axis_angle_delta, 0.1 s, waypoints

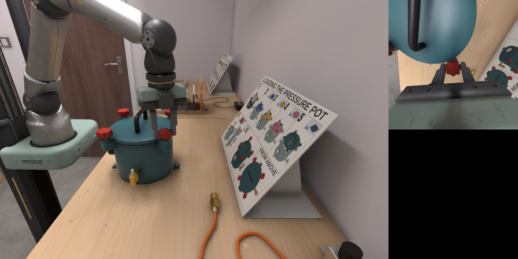R 538 -258 166, 0 0 -100, 92 39 0, 37. Base. Camera 618 -741 396, 0 91 -42, 100 1 1

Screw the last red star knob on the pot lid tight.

position: -0.1 -0.2 0.0; rotation: 0.00 0.00 -1.00 14.7; gripper: 2.9
base: 0.0 0.0 0.0
